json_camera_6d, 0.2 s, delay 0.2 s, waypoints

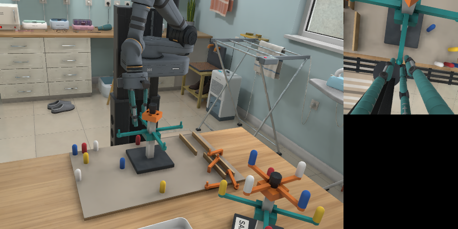R -138 30 1167, 4 98 20, -23 20 -95, 33. Base. Camera 1467, 9 -90 -43
{"arm": {"position": [-0.138, 0.030, 1.167], "rotation": [0.972, 0.010, -0.236, -0.233, 0.200, -0.952], "gripper": 0.033}, "base": [0.000, 0.000, 0.000]}

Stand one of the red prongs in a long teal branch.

{"arm": {"position": [-0.141, 0.062, 1.182], "rotation": [0.971, 0.012, -0.238, -0.235, 0.200, -0.951], "gripper": 0.033}, "base": [0.000, 0.000, 0.000]}
